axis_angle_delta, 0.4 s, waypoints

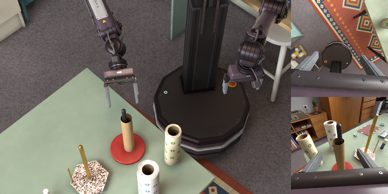R 419 -434 994, 93 0 -37, 0 -100 0, 91. L 441 -4 1020, 0 0 -100, 0 -100 0, 110. Camera 1376 -456 2479, -54 6 -84, 14 99 -2

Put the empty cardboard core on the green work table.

right position: 0.8 0.0 -0.5; rotation: 0.03 -1.00 -0.07 6.4
left position: 0.0 0.0 0.0; rotation: 0.78 0.63 0.07 0.1
